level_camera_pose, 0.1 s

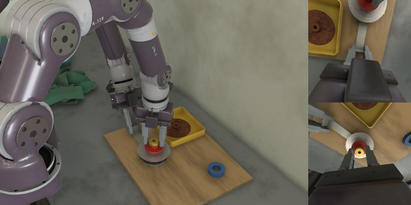R 8 704 788, -1 100 0, 97 1 -22, 36. L -53 751 894, 22 88 -41, -87 -1 -49, 26. Base. Camera 786, 1 59 81, 100 -1 0
R502676447499600500597501478036 L487688473522588459413499451026 B500500500

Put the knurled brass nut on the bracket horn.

R502676447499600501598500522042 L487688473522588459413499451000
